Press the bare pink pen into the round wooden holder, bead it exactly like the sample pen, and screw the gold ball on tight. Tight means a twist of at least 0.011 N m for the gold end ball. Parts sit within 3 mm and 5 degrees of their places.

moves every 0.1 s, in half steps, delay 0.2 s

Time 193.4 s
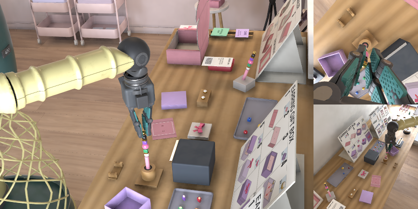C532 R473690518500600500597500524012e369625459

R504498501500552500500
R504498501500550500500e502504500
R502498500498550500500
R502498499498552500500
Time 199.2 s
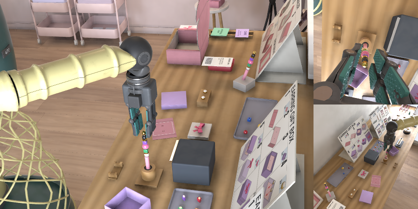C532 R474689518500600500599500485026e369625459

R492500498500400502500e495508497
R493500496500404502500e495506497
R495500497500416500500e495506497
R497500497500434500500
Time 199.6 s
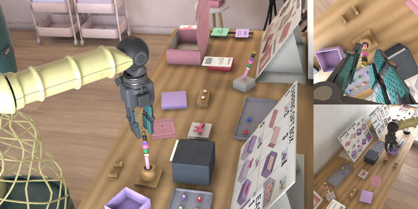C532 R472689517500600500587500550026e368626459

R499500498500456500500
R500498500500480500500
hold
hold
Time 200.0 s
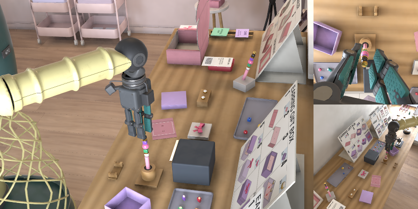C532 R471689516500600500549500587026e367627458

hold
R500500502500500500485
hold
hold
hold
